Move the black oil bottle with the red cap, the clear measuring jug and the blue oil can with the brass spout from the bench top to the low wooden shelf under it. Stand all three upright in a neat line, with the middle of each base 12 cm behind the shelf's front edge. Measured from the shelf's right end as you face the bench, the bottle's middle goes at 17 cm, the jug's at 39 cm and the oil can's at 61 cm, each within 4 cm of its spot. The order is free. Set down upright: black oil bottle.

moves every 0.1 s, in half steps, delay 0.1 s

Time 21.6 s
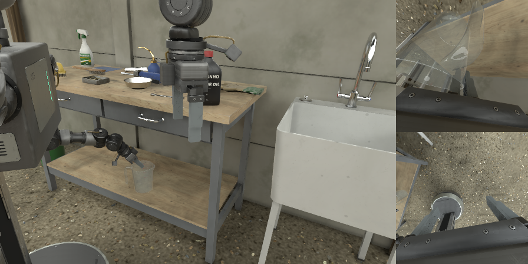C523 R495543365500600500531500405110e454470318 L427685562557578525450509586008e330619514

L526560569500472500500
L525554562500474500500
L521548556500476500500
L518542548500480500500
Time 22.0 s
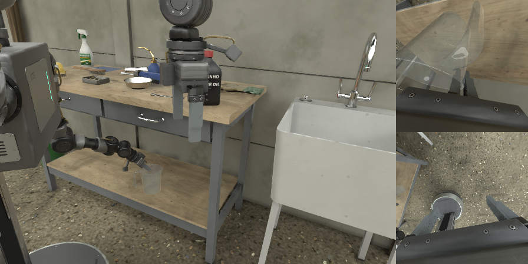C523 R495543365500600500531500405110e454470318 L433698576551578536434509574008e346622515

L513536539500484500500
L510528531500486500500
L509522524500490500500
L506516516500494500500
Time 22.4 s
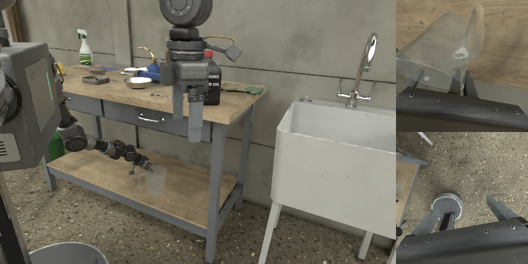C523 R496543365500600500531500405110e454470318 L436706584546579541426509566008e359622518

L503508508500496500500
hold
hold
hold
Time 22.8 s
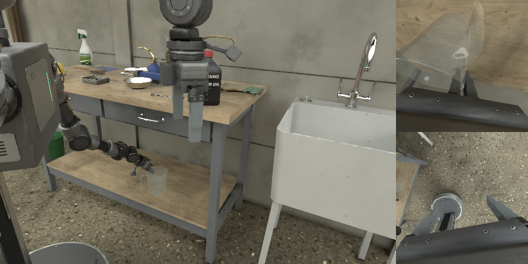C523 R495543365500600500531500405110e454470318 L436708585545579543424508565008e364621519

L500502500
L500506500
L500508500
L500510500
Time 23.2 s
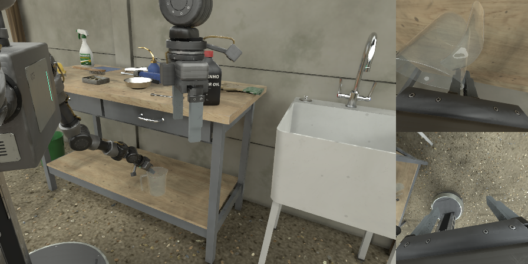C523 R495543365500600500531500405110e454470318 L436709585545579543424508565008e364621519

L500510500
L500510500
L500510500
L498510499
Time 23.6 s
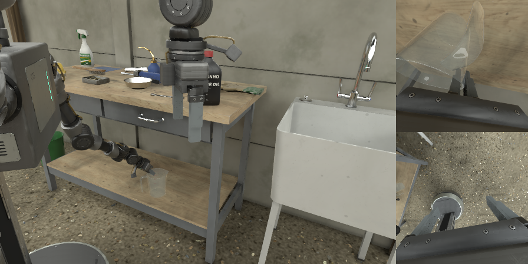C523 R495543365500600500531500405110e454470318 L436711586545578543424508565008e367621520

L498510499
L500500500
hold
hold
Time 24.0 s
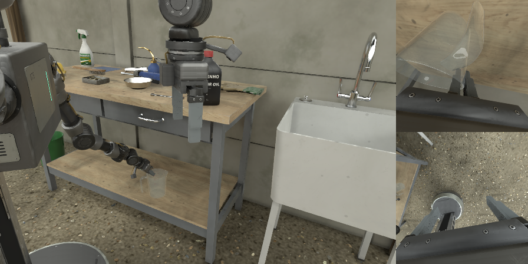C523 R495543365500600500531500405110e454470318 L436712585545579543424508565008e368620520

hold
hold
hold
L500498500500500500537
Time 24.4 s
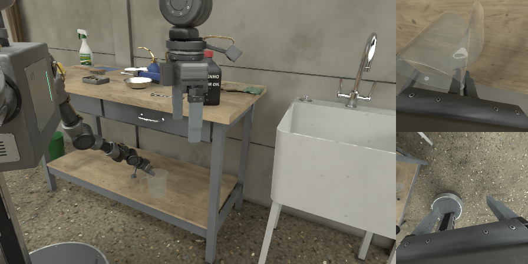C523 R495543365500600500531500405110e454470318 L436712585545579543424508565008e368620520

L500500500
hold
hold
hold
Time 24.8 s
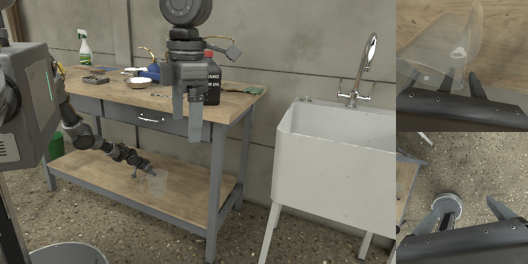C523 R495543365500600500531500405110e454470318 L436712585545579543424508565041e368620520

hold
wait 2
L496490494501500498500
L491476487501502498500
L473454477500500500500
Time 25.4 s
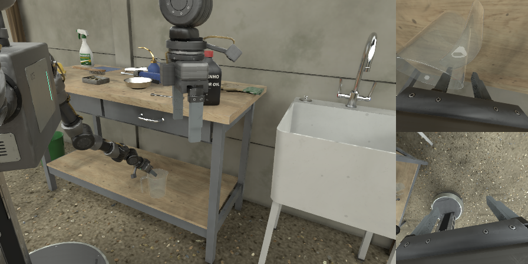C523 R496543365500600500531500405110e454470318 L436711585545578543424509565045e366621519

L458432467498498499500
L452420456
L463416446503506499500
L496418428510520498500
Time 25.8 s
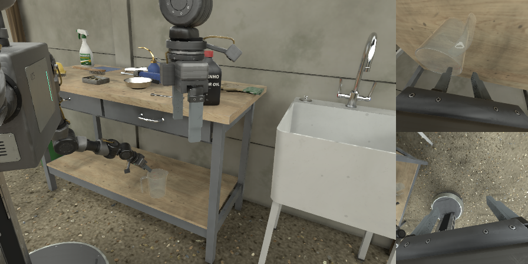C523 R495543365500600500531500405110e454470319 L428698578545578542424509564045e347624512

L530422410514534498535
L552428401514542498500
L562430399512546497500
L567434397513548495500
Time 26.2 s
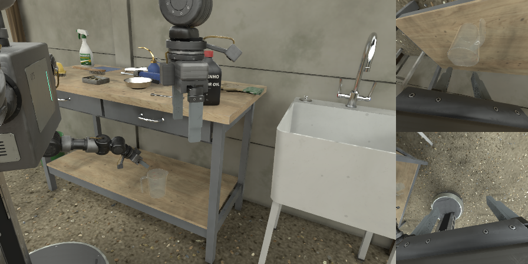C523 R495543365500600500531500405110e454470318 L432681560555574538440504580052e334623506

L569438397511548494500
L572440396511548496500
L572440396510550498500
L572442396508548497500
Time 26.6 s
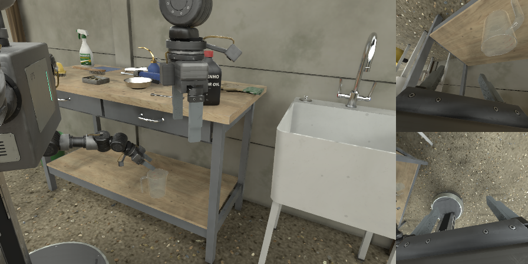C523 R495543365500600500531500405110e454470318 L446667538568570523471497596080e334623507

L571442398509548500500
L573442399511546501500
L572444401511544501500
L572446401513542501500
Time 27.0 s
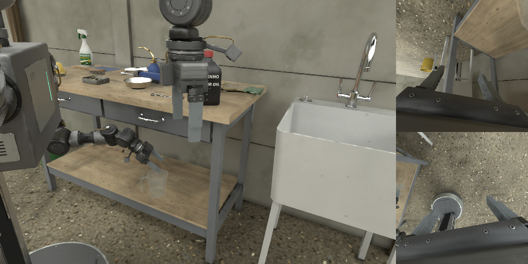C523 R495543365500600500531500405110e454470318 L462654516573568503506489599080e346623513

L572446401517540501500
L575446404522538501500
L575446409523534502500
L578444412526534501500
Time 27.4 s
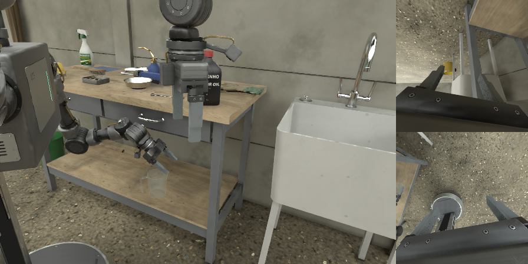C523 R495543365500600500531500405110e454470318 L477642494571570490535477591080e369622514

L580442416529534500500
L584438422533534500500
L585434429536534499500
L587426439542534499500
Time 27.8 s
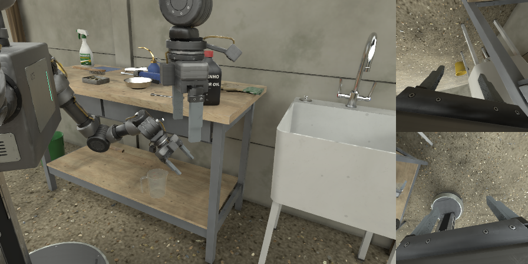C523 R495543365500600500531500405110e454470319 L495630476568572488556459572080e397616509

L587420450548530500500
L584414461555526501500
L581408467560524499500
L574404472563522496500e586398460
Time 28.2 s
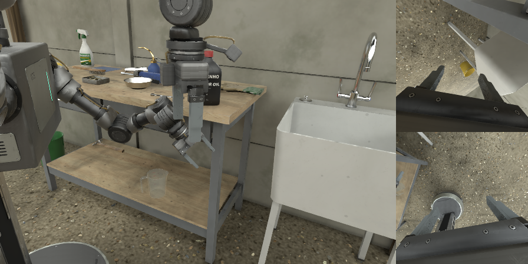C523 R496543365500600500531500405110e454470319 L514613464567574499569438538080e425597500

L566400480564524494500e571398469
L557400491559530492500
L548400505552536491500
L534402518549542489500
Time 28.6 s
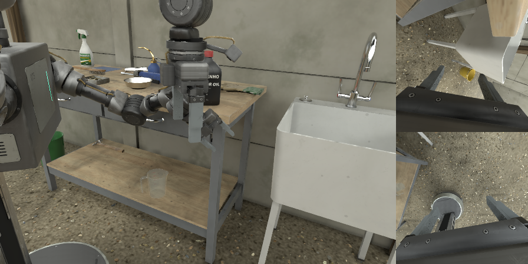C523 R496543365500600500531500405110e454470319 L528591460572566519569428492080e441574494

L520402524547546489500
L504398535547546489500
L492394542549546489500e496426582
L470400552546546486500e477434604
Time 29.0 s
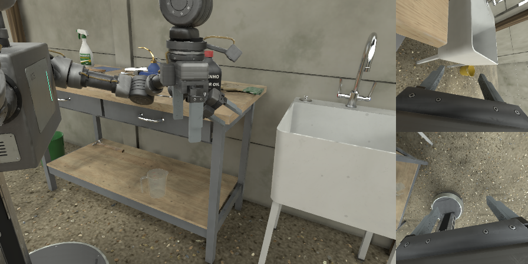C523 R496543365500600500531500405110e454470318 L533569465583553516552434446080e445557506

L450402561543548482500e456450625
L435410565538548484500e439458628
L426416565532546488500e426452622
L419422562527544495500e416436620
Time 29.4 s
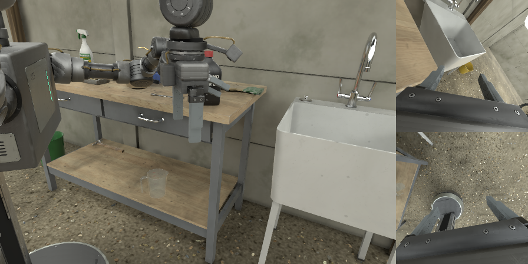C523 R496543365500600500531500405110e454470318 L524549477592540500520454414080e437545530

L415426560525542498500e412440607
L416426567527538499500e404436595
L422430574526534501500e402440580
L436436583523530502500e410452562
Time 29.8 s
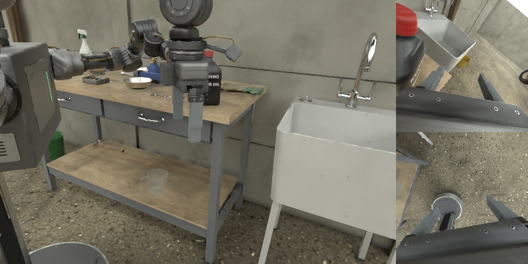C523 R495543365500600500531500405110e454470318 L506532491590539480490474404080e419531554

L454444587521524503500
L471452583517518501500
L483458576515514500500
L492468565513510500500
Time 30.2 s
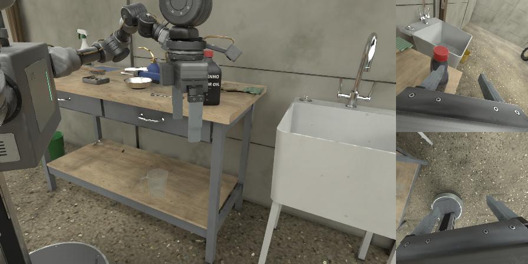C523 R495543365500600500531500405110e454470318 L496520509585544471473489404080e402523565

L495472555512508499500
L496480542510506498500
L497484531505504498500
L497492516503502499500
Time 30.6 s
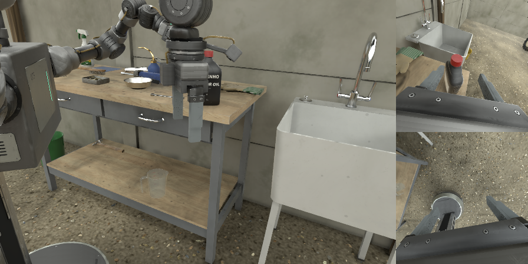C523 R495543365500600500531500405110e454470318 L494514522583546469466498406080e397520567

hold
L500500500
hold
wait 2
L515508496
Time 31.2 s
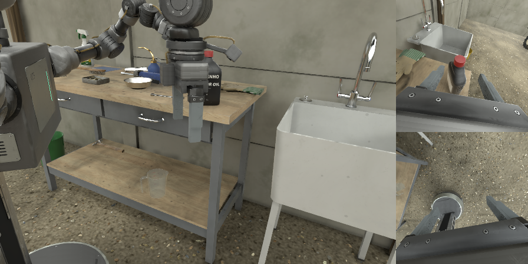C523 R495543365500600500531500405110e454470318 L494513524583546469465500406080e396520567

L533516491
L549526489
L559530487
L559530487
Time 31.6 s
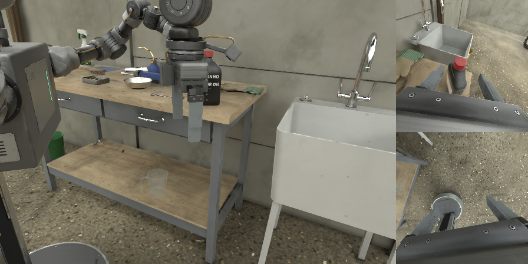C523 R495543365500600500531500405110e454470318 L500516522583546469465500406080e400521565

L549526485
L539520487501500498500
L532518488
L527514490
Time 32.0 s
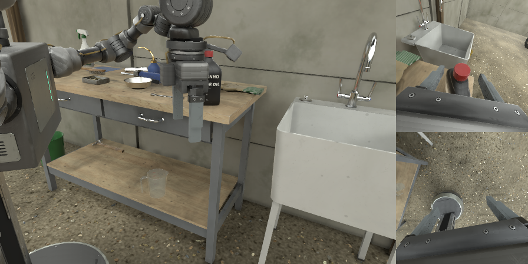C523 R496543365500600500531500405110e454470318 L511522519583546469465500406080e407524561

L520512494
L511506496
hold
L498498499
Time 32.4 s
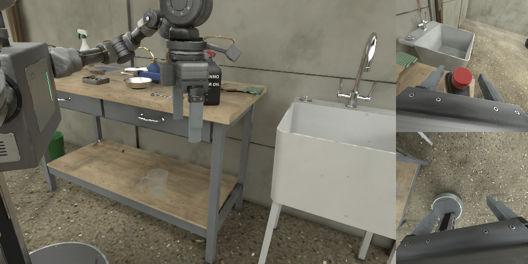C523 R496543365500600500531500405110e454470318 L516525518583546469465500406080e410525560

L498498499500500500460
L500498500500500500460
L500500500500500500460
L500500500500500500460
L498500499500500500460
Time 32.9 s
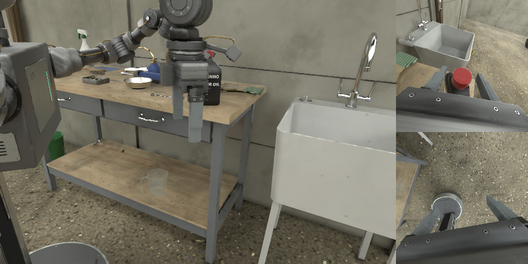C523 R496543365500600500531500405110e454470318 L516524518583545469465500406062e410525560

L498500499500500500460
L500500500500500500460
hold
hold
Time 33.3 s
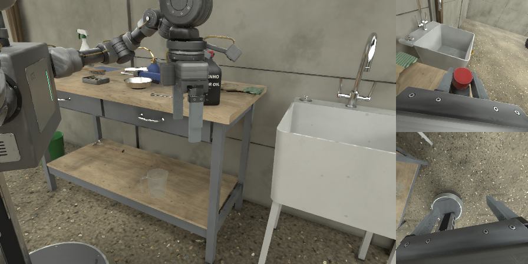C523 R496543365500600500531500405110e454470318 L516524518583545469465500406038e410525560

hold
L498490499
L498478499
L498456499
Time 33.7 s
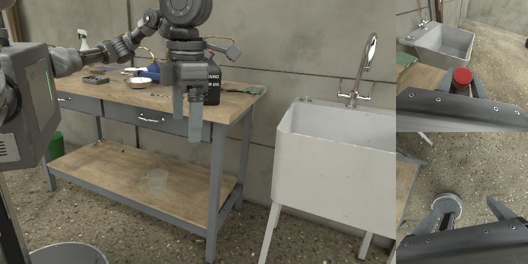C523 R496543365500600500531500405110e454470318 L515524518583546469465500406038e411525559

L496438498
L495438498
L496450498
L498472499
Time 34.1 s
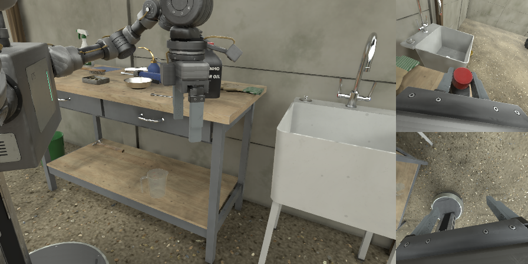C523 R496543365500600500531500405110e454470319 L515515518583546469465500406038e412518557

hold
hold
hold
hold
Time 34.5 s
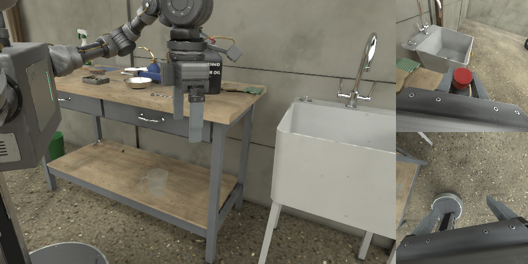C523 R496543366500600500531500405110e454470318 L516512518583546469465500406038e412516556

hold
hold
hold
L496494498
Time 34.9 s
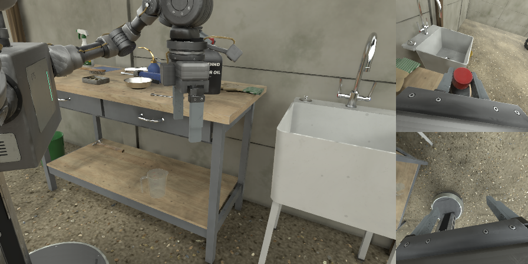C523 R496543365500600500531500405110e454470318 L516512518583546469465500406038e412516557

hold
hold
hold
L499494484500506500500
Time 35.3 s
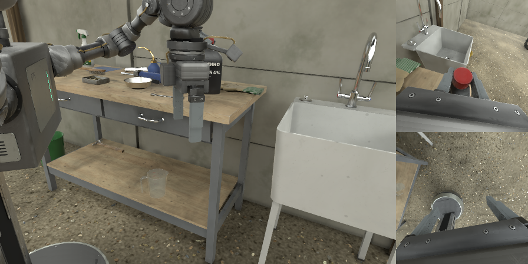C523 R496543365500600500531500405110e454470318 L516512518583546469465500406038e412516557

L501494463500512500500
L503496435499520497500
L507500413499528497500
L509504394498534499500
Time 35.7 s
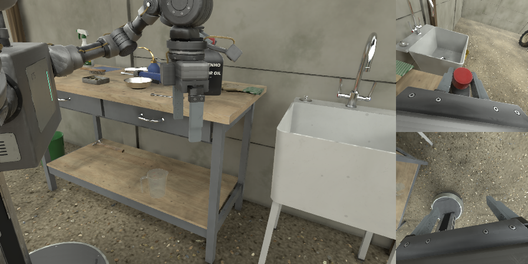C523 R496543366500600500531500405110e454470318 L516512510580546462457500410038e415516554

L508506387500536500500
L506514386500534500500
L508522391501532498500
L509540399501530498500
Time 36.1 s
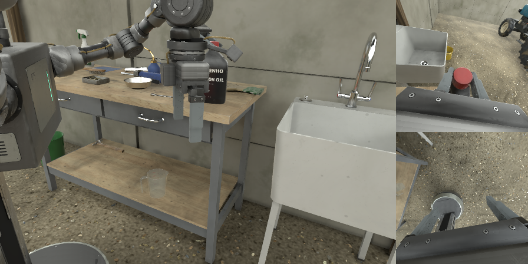C523 R496543365500600500531500405110e454470318 L518515487568546443436500424038e424517546

L512556411498524499500
L514572421498520499500
L518576431500516500500
L521582439500512500500
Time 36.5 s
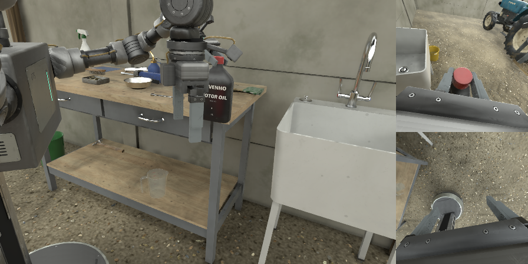C523 R496543365500600500531500405110e454470318 L521527466556545430422500437038e433524537

L522584442500508500500
L523586445500506500500
L525584445
L526584448498504499500
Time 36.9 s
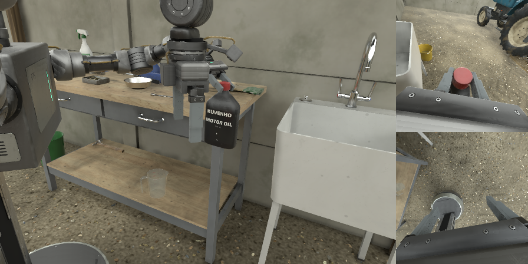C523 R496543365500600500531500405110e454470318 L527546453550546427418500443038e439534529

L526586448
L528586449
L527584451
L525586450501498498500
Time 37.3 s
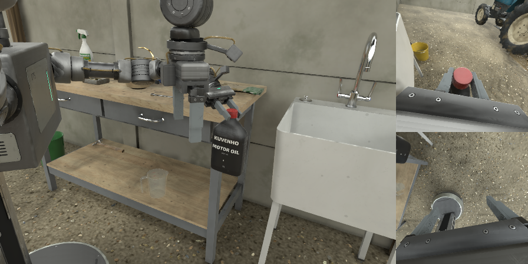C523 R496543365500600500531500405110e454470318 L533566442549545425416500445038e443545519

L524588452
L525588454500494500500
L524590458500490500500
L519594463500488500500
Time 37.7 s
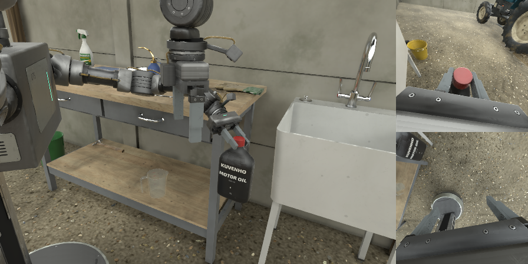C523 R496543365500600500531500405110e454470318 L539587431550545426417500444038e446554506

L516598470500486500500
L505600489500486500500
L494600513500486500500
L485600533500486500500
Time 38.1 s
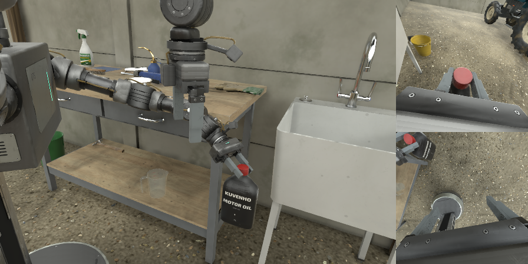C523 R496543365500600500531500405110e454470318 L543609425557545431423500436038e445565495

L481596542500484500500
L477594546500482500500
L472590547498480499500
L468584551498476499500e447576524
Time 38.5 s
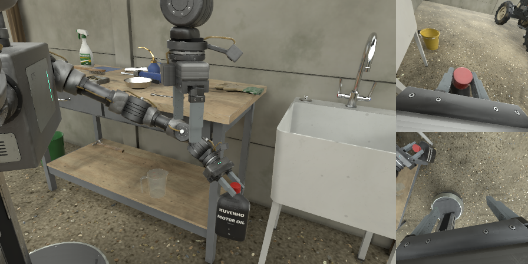C523 R496543365500600500531500405110e454470318 L539631433565546439431500427038e438580497

L462582559500472500500
L457572566500472500500
L450564572498472499500
L445556576498472499500
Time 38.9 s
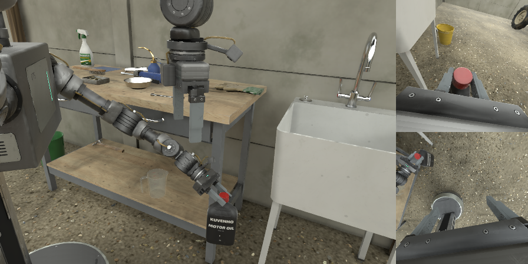C523 R496543365500600500531500405110e454470318 L532650445575546453447500415038e426595503

L440550578500472500500
L439542580500472500500
L438538582500472500500
L437532585499472497500
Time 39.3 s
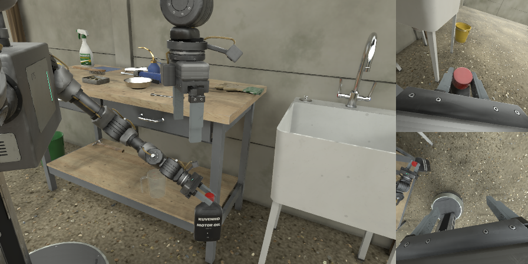C523 R496543365500600500531500405110e454470318 L519662463584546470466500406038e410606513

L436530587499470497500
L439526591500470500500
L446520594500470500500
L457518604501468498500
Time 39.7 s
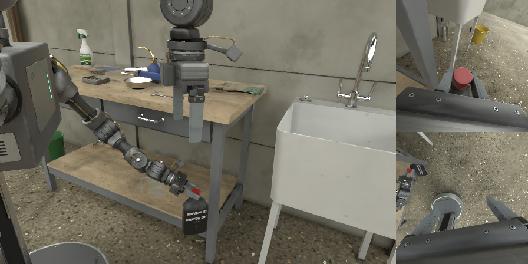C523 R496543365500600500531500405110e454470318 L506669482588546489487500401038e395612521

L466518608501466498500
L479514613500466500500
L486514612500466500500
L493512616501466498500
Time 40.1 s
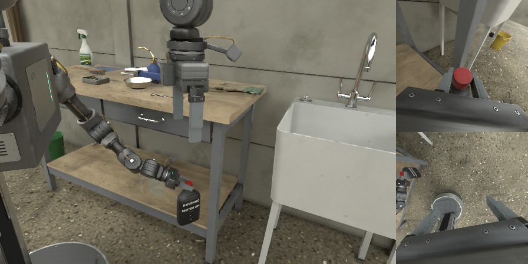C523 R496543365500600500531500405110e454470318 L498674505588546511512500401038e387613524

L494514614501468498500
L498512611500470500500
L498512600500472500500
L498510587500478500500
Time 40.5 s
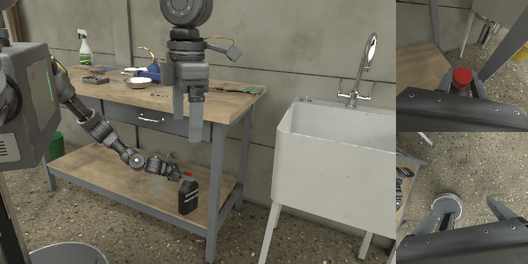C523 R496543365500600500531500405110e454470318 L498678530583546531535500406038e387613524

L498510576500482500500
L499510561500488500500
L497512545501492498500
L496508533
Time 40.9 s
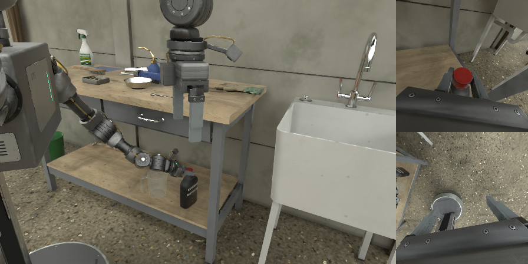C523 R496543366500600500531500405110e454470318 L498681547578546542548500412038e392612522

L497506521
L498500510
hold
hold
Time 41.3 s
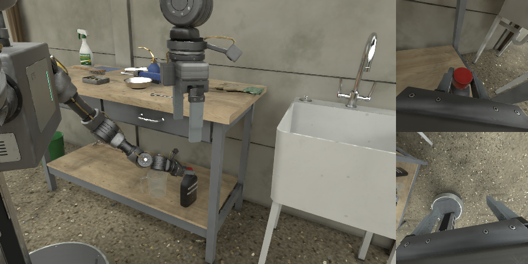C523 R496543366500600500531500405110e454470318 L497684553578545544549499413038e394612521

L498496499
hold
hold
L498500499
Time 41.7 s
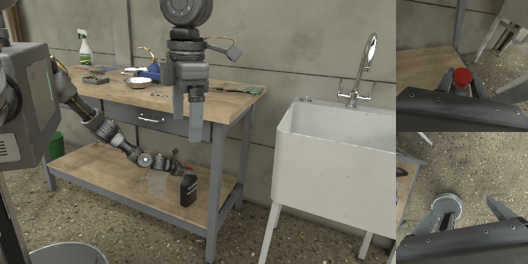C523 R496543365500600500531500405110e454470318 L497684553578545544549500413038e394612521

L500506500
L500508500
L501506498
L499506497
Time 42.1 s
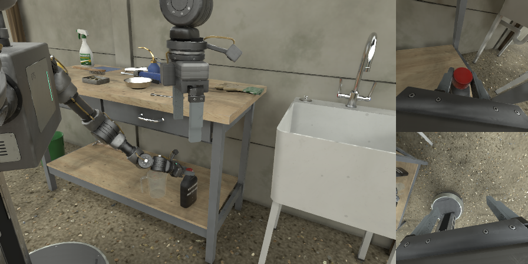C523 R496543366500600500531500405110e454470318 L497685553578545544549500413038e396612519

L498504499
L500506500502500501500
L500508500
L500506500
